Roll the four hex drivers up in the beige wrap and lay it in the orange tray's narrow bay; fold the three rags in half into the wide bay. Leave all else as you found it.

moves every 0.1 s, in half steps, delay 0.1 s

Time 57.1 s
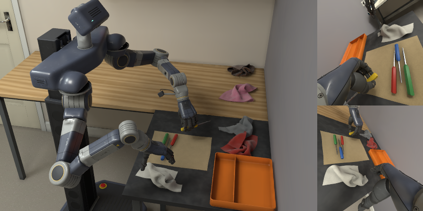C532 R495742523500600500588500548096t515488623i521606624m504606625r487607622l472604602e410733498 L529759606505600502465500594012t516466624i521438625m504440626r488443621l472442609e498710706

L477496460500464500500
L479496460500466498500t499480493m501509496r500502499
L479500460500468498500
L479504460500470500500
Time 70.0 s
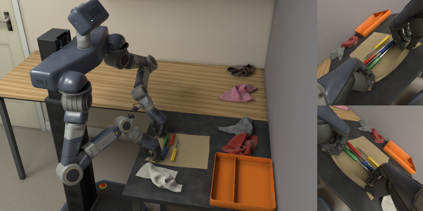C532 R488776578503600509600497501005t516537625i521555626m504558625r488554622l472555610e406752523 L497776617499600491410503543000t515461624i521448626m504445625r488445622l472444609e482724712

Rt499506500i500494498m500495500 Lm500504500r500505500l500505500
Rt500507499m500495500 Lt500493499m500505500r500504500
Rt500502499i500498499m500495500 Lt500492498i499501500m500501500
Rm500495500 Lt502477490i498510496m501505497
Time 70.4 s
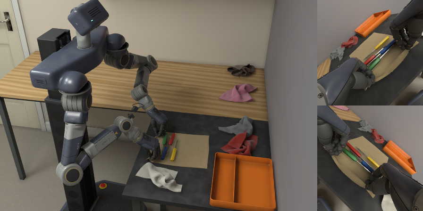C532 R488776578503600509600497501000t515540626i522552626m504552626r488548622l473549610e406752523 L497776617499600491410503543000t515459626i522450625m504449626r487452622l472451609e482724712

Rt500507498i499496499m500499499 Lt505463480i497519491m501510494
Rt502524491i498488495m500496497 Lt506459475i497522489m501512494
Rt504537481i498480491m501492495 Li497522488
Rt506541475i498476488m501489494 Lt507465478
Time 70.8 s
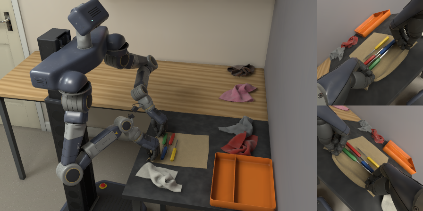C532 R488776578503600509600497501000t515540625i521552626m504550625r488548622l473549610e406752523 L497776617499600491410503543000t514454624i522450625m503448625r488453622l472451609e482724712

R500504498t506536477
L502504502
Li497520490
R500504498 L502506502
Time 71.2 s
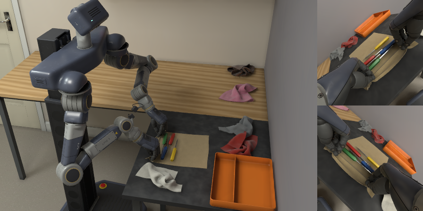C532 R488776578503600509600497501000t514548622i521551626m503551625r488548622l473549610e406752523 L497776617499600491410503543000t513450622i522452625m502449625r488453622l472451609e482724712

hold
R502504496 L502504502i497520489
L504506502
hold
